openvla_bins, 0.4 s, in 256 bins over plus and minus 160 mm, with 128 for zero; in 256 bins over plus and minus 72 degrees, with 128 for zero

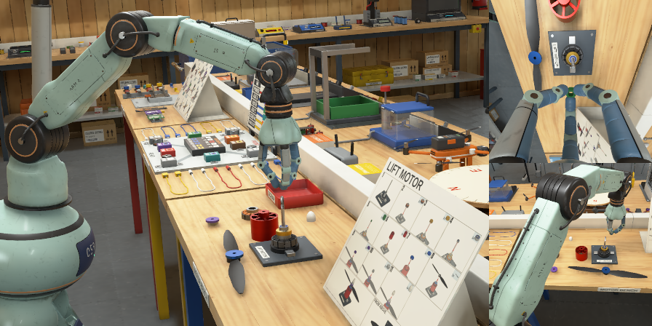R 84 42 1755, 6 97 25, 95 3 -33, 11, tips 0 -13 147, 12 7 146, -12 7 147. Base. Camera 662, -6 -97 -25

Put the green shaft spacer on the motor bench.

131 167 79 129 132 129 0 128 128 128 128 128 128 128 128 128 128 128 128
